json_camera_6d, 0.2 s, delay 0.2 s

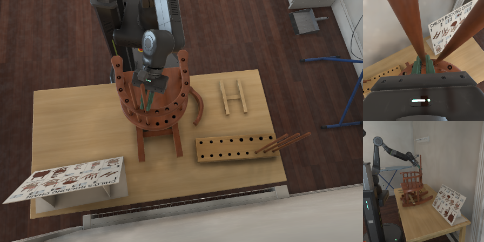R -125 -52 905, -23 83 51, -96 -27 2, 10. Base. Camera 1303, 7 -31 -95
{"arm": {"position": [-0.125, -0.052, 0.905], "rotation": [-0.156, 0.482, -0.862, -0.961, -0.275, 0.020], "gripper": 0.010}, "base": [0.000, 0.000, 0.000]}

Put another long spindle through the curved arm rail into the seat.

{"arm": {"position": [-0.126, -0.045, 0.925], "rotation": [-0.156, 0.482, -0.862, -0.961, -0.274, 0.021], "gripper": 0.000}, "base": [0.000, 0.000, 0.000]}
